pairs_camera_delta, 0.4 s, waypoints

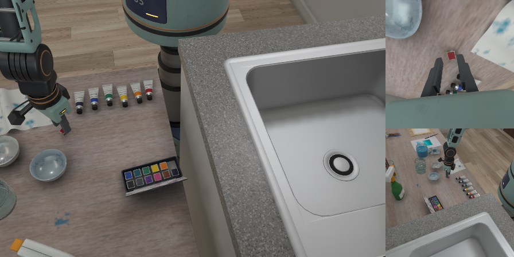R -328 0 813, -3 56 83, -82 -49 30, 27. Camera 707, 4 -56 -83

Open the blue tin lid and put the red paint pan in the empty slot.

position x=+0 y=-2 z=+2 rotation rx=+0.0 ry=-0.9 rz=-0.1
